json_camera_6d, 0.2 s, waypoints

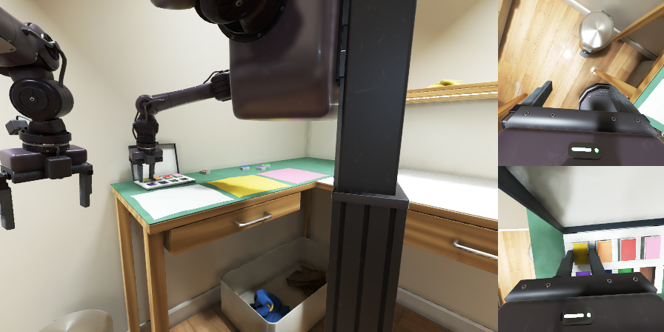R -409 48 905, -17 92 35, 73 -12 67, 29. L -382 85 440, -16 96 25, 44 -15 88, 110. Base. Camera 1031, 0 -99 -17
{"right": {"position": [-0.409, 0.048, 0.905], "rotation": [-0.662, -0.373, 0.650, 0.729, -0.118, 0.675], "gripper": 0.029}, "left": {"position": [-0.382, 0.085, 0.440], "rotation": [-0.884, -0.249, 0.395, 0.439, -0.155, 0.885], "gripper": 0.110}, "base": [0.000, 0.000, 0.000]}

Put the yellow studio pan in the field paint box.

{"right": {"position": [-0.408, 0.049, 0.905], "rotation": [-0.662, -0.372, 0.650, 0.729, -0.118, 0.675], "gripper": 0.044}, "left": {"position": [-0.382, 0.085, 0.440], "rotation": [-0.884, -0.249, 0.395, 0.439, -0.153, 0.885], "gripper": 0.110}, "base": [0.000, 0.000, 0.000]}
